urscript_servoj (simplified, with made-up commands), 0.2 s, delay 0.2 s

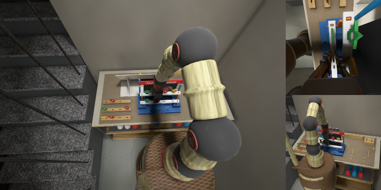R joints -2 11 46 103 0 20 -82, 469 17 148, 0 0 -100, 100 -9 0, 13. Torso joints 322. Base. Camera 42 183 1036, 48 -7 -88, -14 -99 0
servoj([-0.0371, 0.1950, 0.7947, 1.8004, -0.0020, 0.3471, -1.4375])
rq_move(230)
set_torso([0.322])
set_base([0.000, 0.000, 0.0000])

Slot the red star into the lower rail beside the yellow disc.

servoj([-0.0372, 0.1766, 0.7856, 1.8113, -0.0020, 0.3635, -1.4375])
